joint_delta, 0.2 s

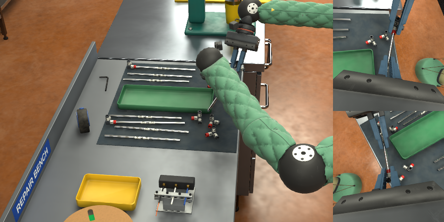R joints 77 -15 -67 42 -84 80 -65, 856 429 979, -27 56 -78, 89 45 1, 12. L joints 61 71 -59 92 -70 66 -51, 816 510 969, 28 -57 -78, -89 -45 0, 7. Torso joints 653. Camera -308 1536 1990, 66 -46 -60, -59 -80 -5

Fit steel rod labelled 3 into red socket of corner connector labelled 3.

R500501501499502502497488 L499501501500502497500493
